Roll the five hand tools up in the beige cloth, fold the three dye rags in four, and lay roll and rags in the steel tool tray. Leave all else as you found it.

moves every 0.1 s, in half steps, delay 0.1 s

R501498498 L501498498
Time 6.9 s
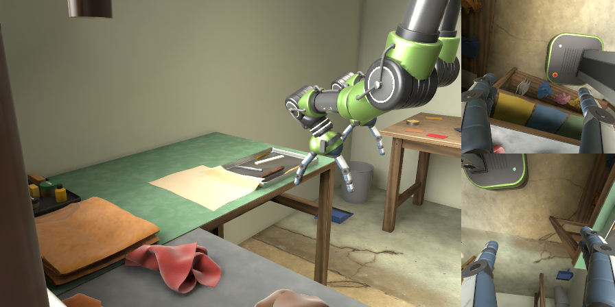C518 R615608594500600500411500546126t500425646i512574647m488574647e638532527 L564608512500600500589500454126t500575645i512426647m488426647e581529443

B503500498
B510499493
B520498487
B531497481
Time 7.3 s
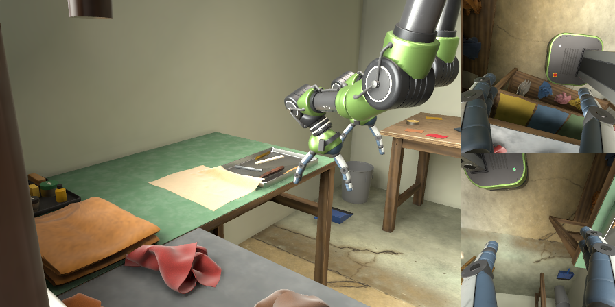C518 R615607595500600500412500547126t500425646i512574647m488574647e637532528 L563607514500600500588500453126t500575645i512426647m488426647e580529445

B540496475
R493502503 L493504503 B547495470
B552494467
B555493464
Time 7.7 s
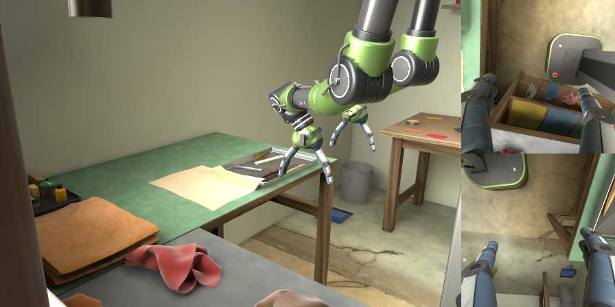C518 R610608606500600500416500553126t500425646i512574647m488574647e628532537 L552608529500600500584500446126t500575645i512426647m488426647e565529458

B557493463
B557493463
B554493465
B550494468
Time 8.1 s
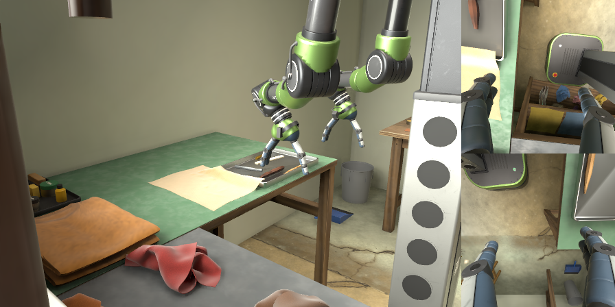C518 R606608622500600500422500562126t500425646i512574647m488574647e616532551 L540608552500600500578500437126t500575645i512426647m488426647e546529479

B544495472
B536496477
B527497482
B517499489
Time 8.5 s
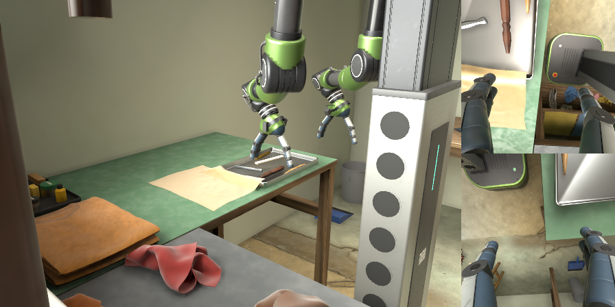C518 R604608634500600500427500568126t500425646i512574647m488574647e608532562 L532608569500600500573500432126t500575645i512426647m488426647e532529497

B507500495
hold
hold
hold
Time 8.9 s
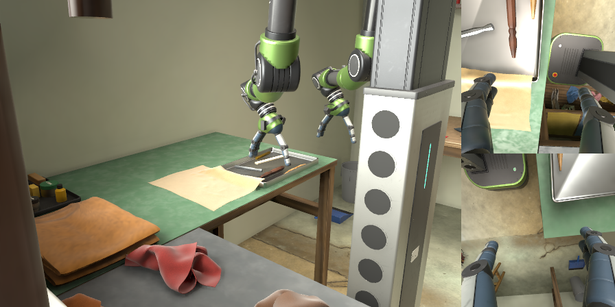C518 R604608636500600500428500569126t500425646i512574647m488574647e606532565 L532608572500600500572500431126t500575645i512426647m488426647e529529501

hold
hold
R500500500500498500500t500508500i500492500m500492500 L496500499502504501500
R503498499500494500500t500512500i500488500m500488500 L491498496502510504500
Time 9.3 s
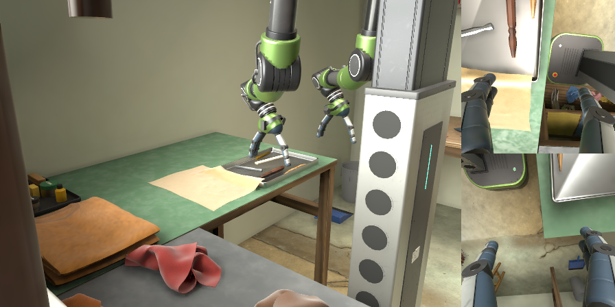C518 R604608636500600500428500569126t500425646i512573647m488573647e606531566 L531608572500600500572500431126t500575645i512426647m488426647e528529502

R504496501502490501500t500511500i500489500m500489500 L482498495504522508500
R505496503502486501500t500510499i500490499m500490499 L473496496505532513500
R504498505503482502500t500511500i500489500m500489500 L466498496506538516500
R504500508503480502500t500511500i500489500m500489500 L462498498508542517500
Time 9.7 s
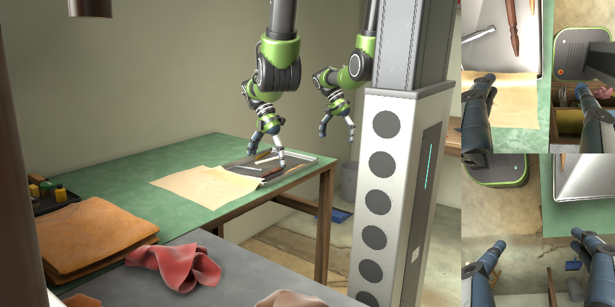C518 R604608637499600500424499565101t500440646i512558647m488558647e606532565 L528608572495600502562505422126t500575645i512426647m488426647e529529501

R504500508503478502500t500512500i500488500m500488500 L460498499508544517500
R504498508503478502500t500511500i500489500m500489500 L460498499508544517500
R504498508504478501500t500511500i500489500m500489500 L461498497508544517500
R504498508504478501500t500511500i500488500m500488500 L461498497508544517500
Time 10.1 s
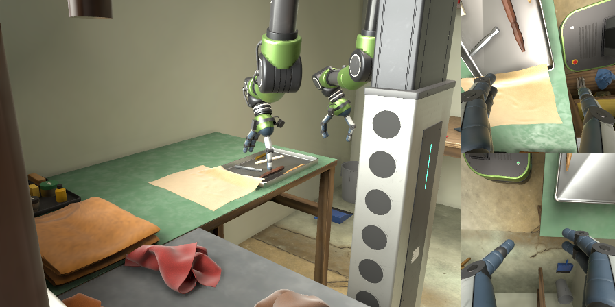C518 R605608638498600502417497555073t500454646i512544647m488544647e607532564 L521608572487599509540514410126t500575645i512426647m488426647e529529500

R504498508503478502500t500512500i500488500m500488500 L461496497509544518500
R504498508502478501500t500502500i500498500m500498500 L459498496508544517500
R504498508502478501500t500510498i500492499m500492499 L459498496503544514500
R503498509501478498500t500502499i500498499m500498499 L457500495498546511500
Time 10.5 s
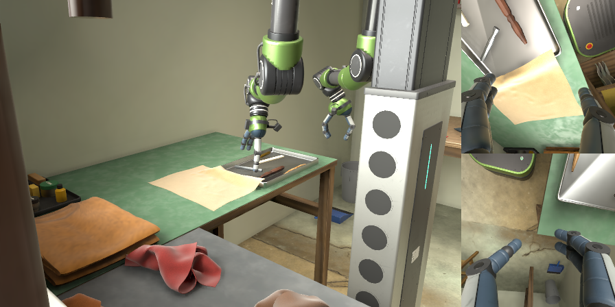C518 R606608640497600503410496544053t500464646i512535647m488535647e607532563 L514607572481597517515520403126t500575645i512426647m488426647e530530496

R502498511501476498500t500511498i500491499m500491499 L457500495493546507500
R504498512499476497500t500501500i500499500m500499500 L458500493491546503500
R504500512499476497500t500507499i500495499m500495499 L460500492489546502500
R504498512499476497500t500497501i500501500m500501500 L460498492489546502500
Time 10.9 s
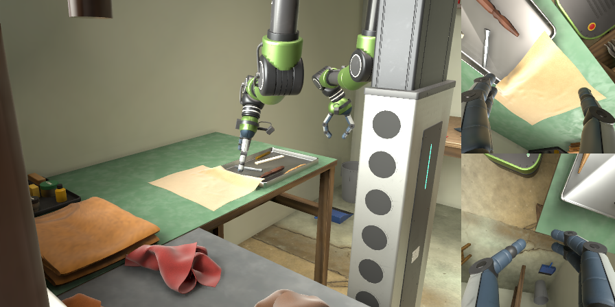C518 R606608642497600502405497531040t500472644i512529646m488529646e607532564 L507608572483597519488517402126t500575645i512426647m488426647e529530495

R502498511499476497500 L458500493489546502500
R502498511499476497500i500502501m500502501 L458498493489546502500
R502498511499476497500 L458500493488546504500
R502498511498476499500 L458500493488546504500
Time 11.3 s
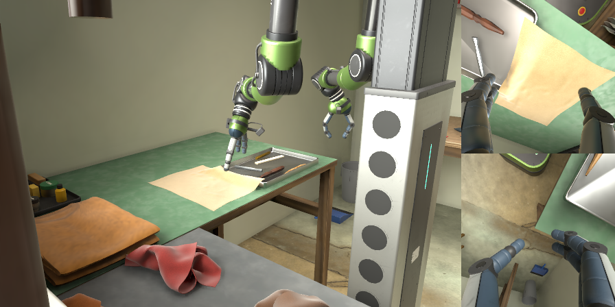C518 R607608645499600501402499518043t500469645i512529646m488529646e606532564 L501608571487598516462510408126t500575645i512426647m488426647e528530496

R502498511498476499500 L458500493486546503500
R502498511499476497500 L458500493487546501500
R503498509499476497500 L458498493487546501500
R502498511501476498500 L460500492489546502500
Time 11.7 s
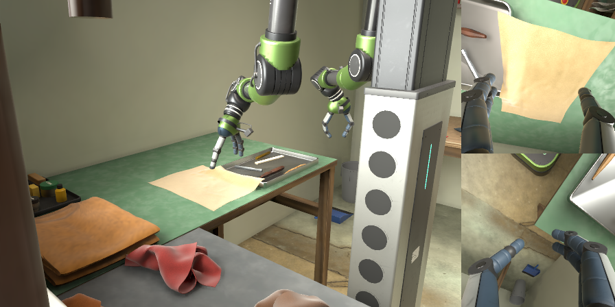C518 R607608647500600500400500504043t500469645i512530647m488530647e606532565 L494608570490599512439503421126t500575645i512426647m488426647e528530496

R503500509500476500500 L461502493491546503500
R505500511500476500500 L461504493492546502500
R505500511500474500500 L460504494493548500500
R505500511501474498500 L462506496494548498500
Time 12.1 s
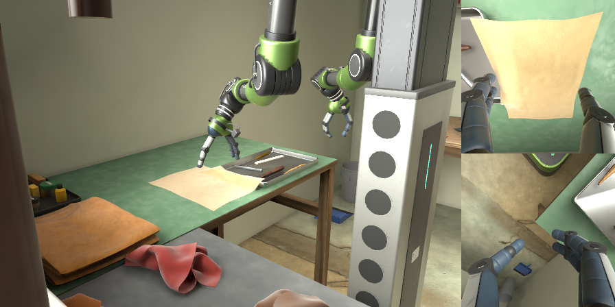C518 R607608649500600500400500491043t500469645i512530647m488530647e606532565 L487608569492599508420499439126t500575645i512426647m488426647e527530495

R503500509501474498500 L462506496496548499500
R503500509500474500500 L462508496496546499500
R502500511500474500500 L462508496496546499500
R504500512502474501500 L462508496496548499500
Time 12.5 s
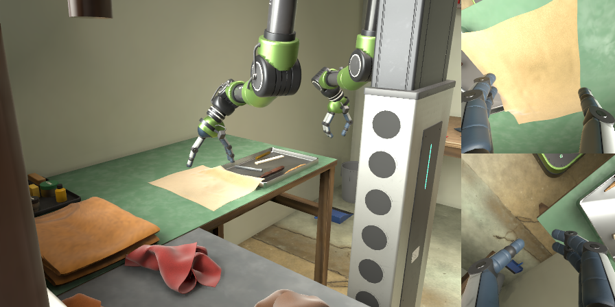C518 R608608651500600500403500475043t500469645i512530647m488530647e607532564 L481610569495600506407498463126t500575645i512426647m488426647e526531494

R505500511502474501500 L462508496496548499500
R505500511502474501500 L462508496496548499500
R505500511500474500500 L462506496496548499500
R502500511501474498500 L462506496496546499500
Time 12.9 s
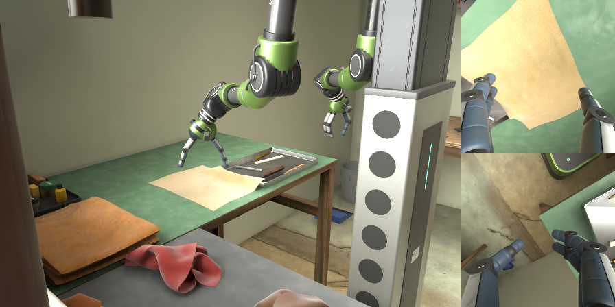C518 R609609653500600500408500461043t500469645i512530647m488530647e607532564 L474611569498600504400498490126t500575645i512426647m488426647e526531492

R503500509501476498500 L463506497496546499500
R503500509501476498500 L465506498496544499500
R504500508502480501500 L472504498496534499500
R504500505502486501500 L481502496497524501500
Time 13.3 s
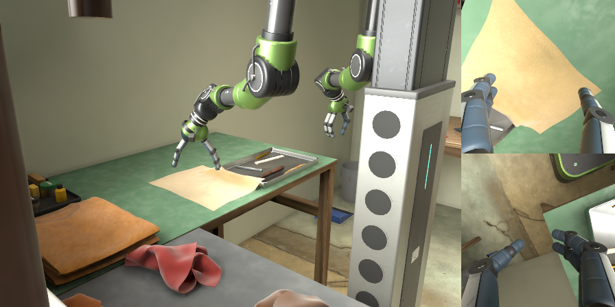C518 R609609655501600500414501449043t500469645i512530647m488530647e607532563 L468612569500600501401499516126t500575645i512426647m488426647e524531492

L488502496500514500500
hold
L499500497
hold
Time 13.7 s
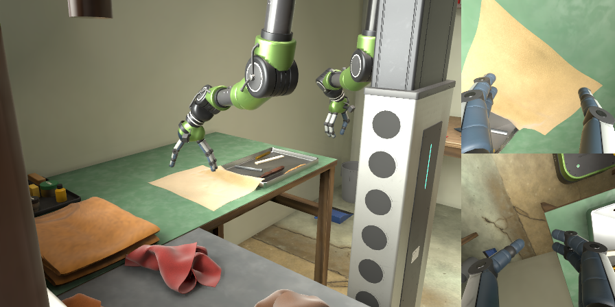C518 R609609656500600500417501445043t500469645i512530647m488530647e607532563 L466613568500600500403500525126t500575645i512426647m488426647e524531492

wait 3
R499498497 L502498497
R501498496
hold
L501498496
hold
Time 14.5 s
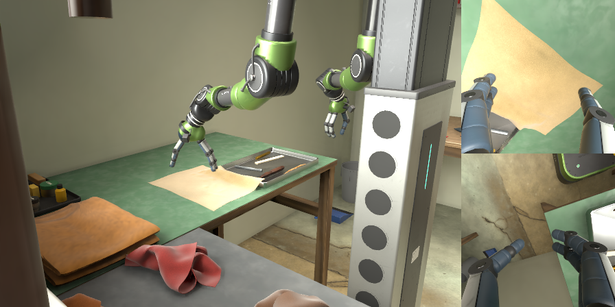C518 R609609656500600501417501445043t500469645i512530647m488530647e607532563 L467613568500600500403500525126t500575645i512426647m488426647e524531492

hold
hold
L498524499
L498550499
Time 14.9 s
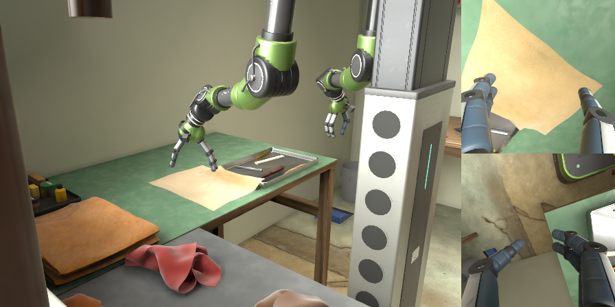C518 R609609656500600501417501445043t500469645i512530647m488530647e607532563 L467613568500600500403500525126t500575645i512426647m488426647e524531491

L497570498498500499500
L498572496
L498552499
hold
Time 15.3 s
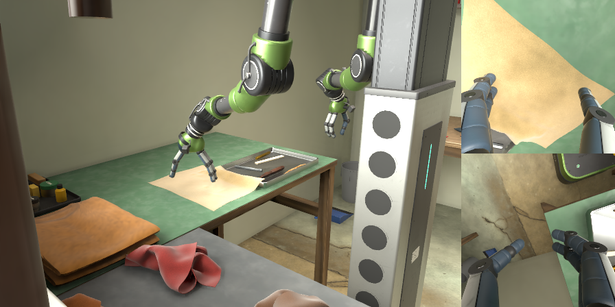C518 R609609656500600501417501445043t500469645i512530647m488530647e607532563 L466624568500600499403500525126t500575645i512426647m488426647e522530496

L501508498
hold
hold
hold
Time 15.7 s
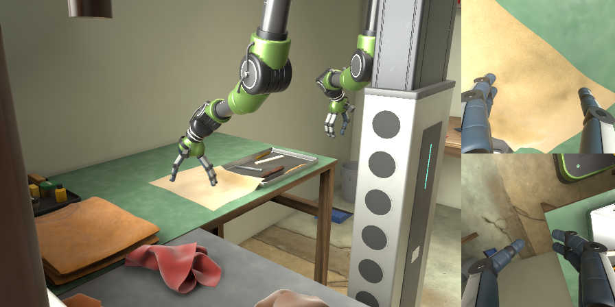C518 R609609656500600501417501445043t500469645i512530647m488530647e607532563 L466626568500600500403500525126t500575645i512426647m488426647e521529497

hold
L499502497
L501504498
L501506498
L501508498
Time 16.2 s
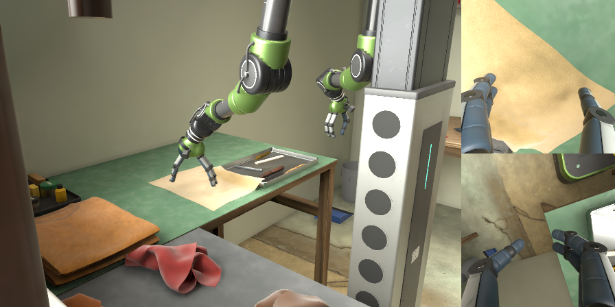C518 R609609656500600501417501445043t500469645i512530647m488530647e607532563 L466626568500600500403500525126t500575645i512426647m488426647e521529497

L498508499
L498508499
L500508500
L501508498
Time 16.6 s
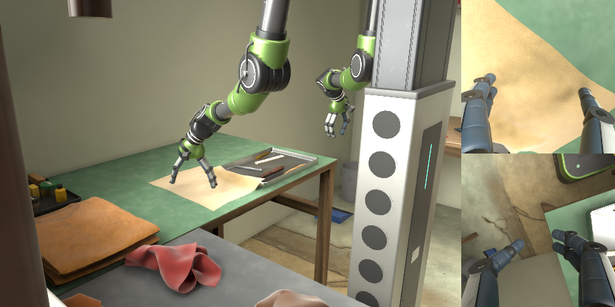C518 R609609656500600501417501445043t500469645i512530647m488530647e607532563 L466628568500600499403500525126t500575645i512426647m488426647e520529498

L501506498
L501506498
L501506498
L501508498
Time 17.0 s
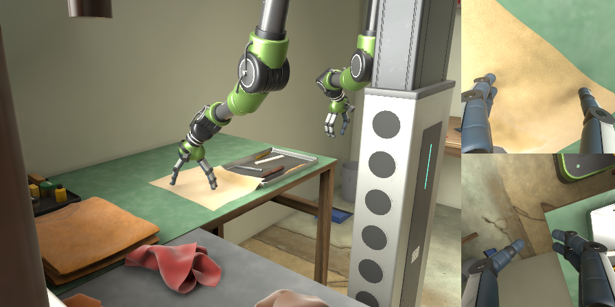C518 R609609656500600501417501445043t500469645i512530647m488530647e607532563 L466629568500600500403500525126t500575645i512426647m488426647e520529499

L499508497
L499508497
L499508497
L501508498
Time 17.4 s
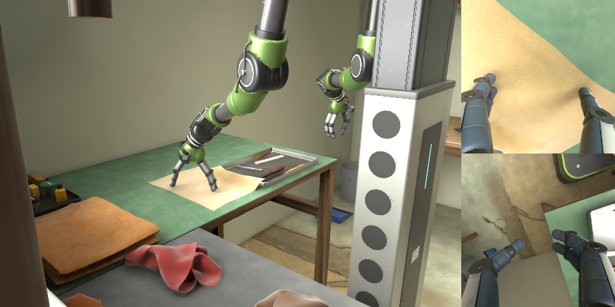C518 R609609656500600501417501445043t500469645i512530647m488530647e607532563 L466631568500600499403500525126t500575645i512426647m488426647e519529500

L501506498
L501506498
L501506498
L501498498
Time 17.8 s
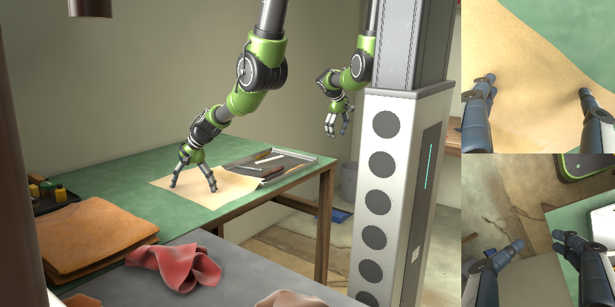C518 R609609656500600501417501445043t500469645i512530647m488530647e607532563 L466632568500600500403500525126t500575645i512426646m488426646e519528501

hold
hold
hold
hold
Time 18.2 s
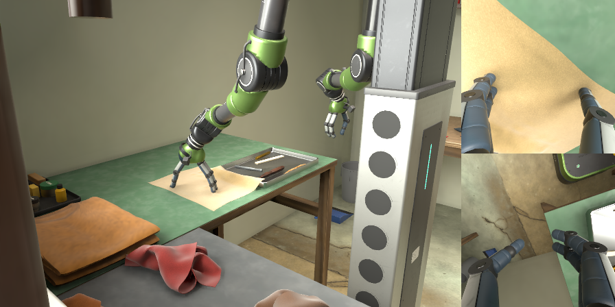C518 R609609656500600501417501445043t500469645i512530647m488530647e607532563 L466632568500600500403500525126t500576645i512426646m488426646e519528501

hold
hold
L499500497
hold
L499502497
L499500497502500501500
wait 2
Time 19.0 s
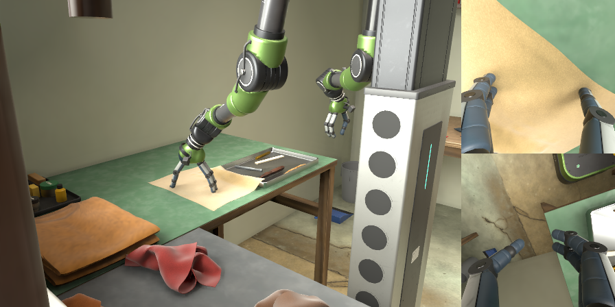C518 R610609656500600501417501445043t500469645i512530647m488530647e607532563 L466632568500600500403500525126t500576645i512426646m488426646e519528501

L501502498t500499500
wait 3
L501500496i500501501
L499500494
L496502492t500500501i500502501
L494502488
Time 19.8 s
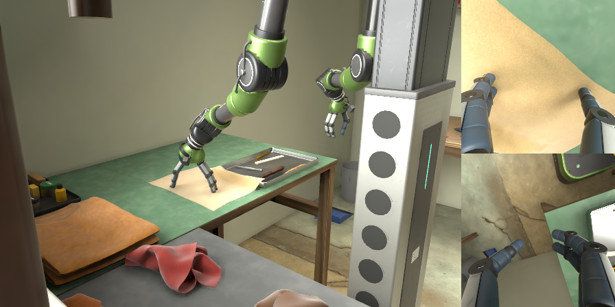C518 R609609656500600501417501445043t500469645i512530647m488530647e607532563 L466632568500600500403500525126t500575645i512425647m488426646e519528501

L490502486
L488502482
L486502481
L485502480i500503500
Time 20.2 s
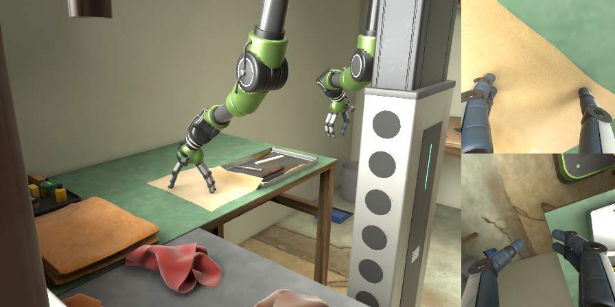C518 R610609656500600501417501445043t500469645i512530647m488530647e607532563 L464632567500600500403500525126t500576646i512425647m488426646e519529500

L485502480t500499500
L485502480i500503501
L485502480i500502501
L485502480
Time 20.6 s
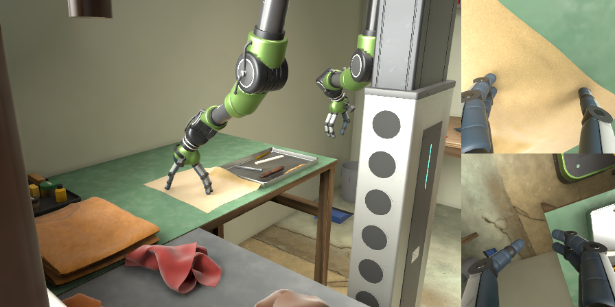C518 R609609656500600501417501445043t500469645i512530647m488530647e607532563 L462632564500600500403500525126t500575646i512427646m488426646e518529499

L485502480i500502501
L485502480
L485502480
L485502480
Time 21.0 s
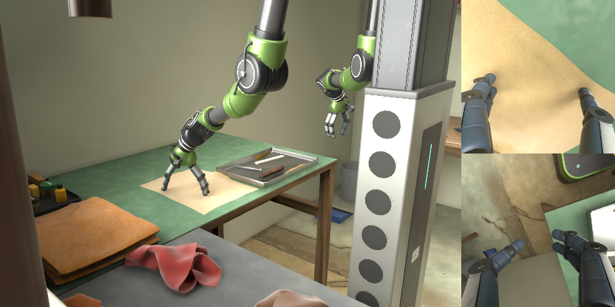C518 R610609656500600501417501445043t500469645i512530647m488530647e607532563 L459632561500600500403500525126t500575646i512426646m488426646e518529497

L486502481m500501500
L486502481t500500499
L488502482
L490502486m500501501
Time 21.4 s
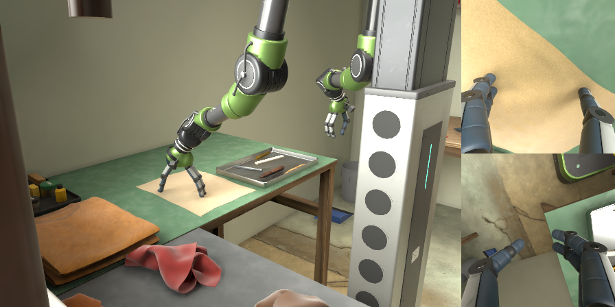C518 R609609656500600501417501445043t500469645i512530647m488530647e607532563 L457632559500600500403500525126t500575646i512426646m488426646e518529496

L494502488
hold
Lt500500501
hold
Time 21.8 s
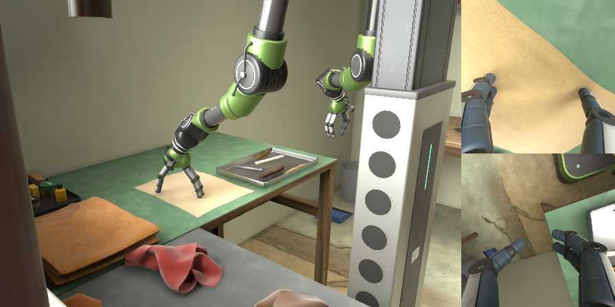C518 R609609656500600501417501445043t500469645i512530647m488530647e607532563 L455632557500600500403500525126t500575645i512426646m488425647e517529496

Li500503502
hold
hold
L503502495
L506502492
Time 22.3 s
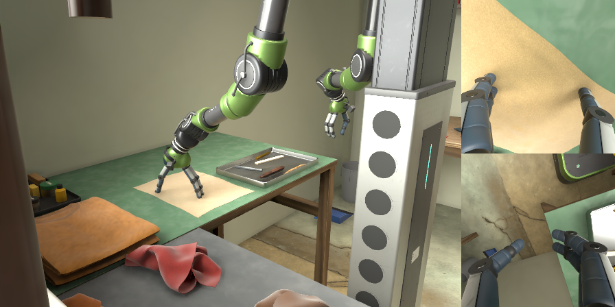C518 R610609655500600501417501445043t500469645i512530647m488530647e607532563 L455632557500600500403500525126t500575646i512426647m488426647e517529496

L511502488
L516502484t500499500i500502500
L521502480m500500499
L523502477
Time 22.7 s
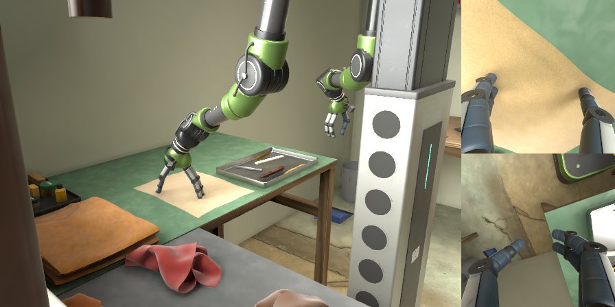C518 R609609656500600501417501445043t500469645i512530647m488530647e607532563 L456632556500600500403500525126t500575646i512427647m488427647e519530494

L523502477500498500500m500499499
L523502477i500499500m500499500
L523502477
L525502478
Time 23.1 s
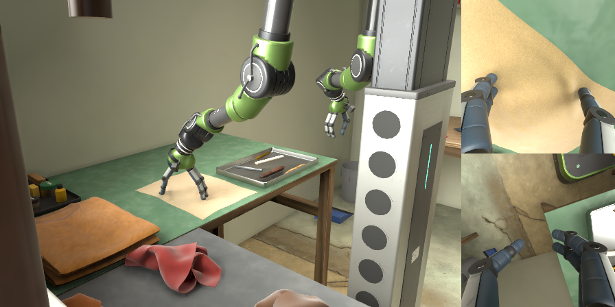C518 R609609655500600501417501445043t500469645i512530647m488530647e607532563 L459632553500600500403500524126t500575645i512428647m488426646e522531491

L525502478
L525502478
L523502477
L523502477
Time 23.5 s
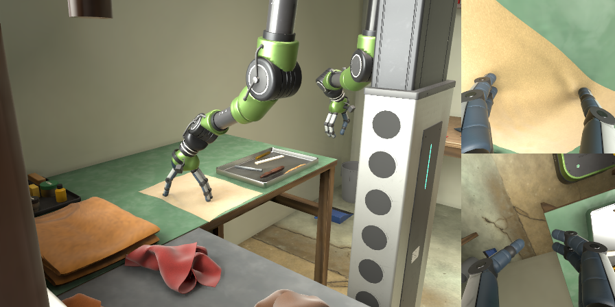C518 R609609655500600501417501445043t500469645i512530647m488530647e607532563 L463632550500600500403500524126t500575645i512426647m488426647e525531487

L523502477500498500500
L522502479t500500501
L520502482i500500499
L513502487
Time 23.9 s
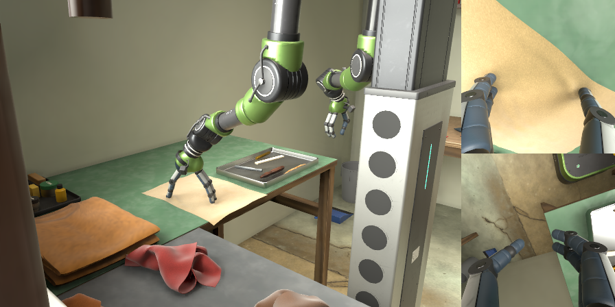C518 R609609655500600501417501445043t500469645i512530647m488530647e607532563 L466632546500600500403500523126t500576645i512426647m488426647e528532483

L508502491i500499500
Li500499500
L503502495500500500500t500497500
hold
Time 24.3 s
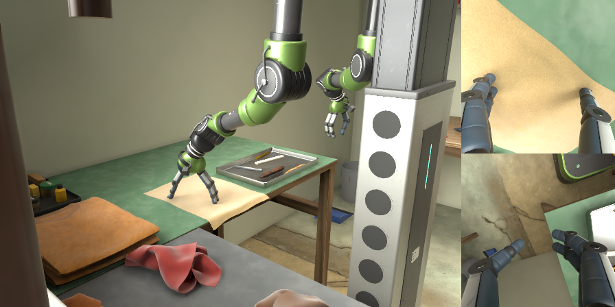C518 R609609655500600501417501445043t500469645i512530647m488530647e607532563 L468632545500600500403500523126t500577645i512426646m488426647e529532481

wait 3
Lt500499501
hold
L503494499
L504482501500502500500i500501501
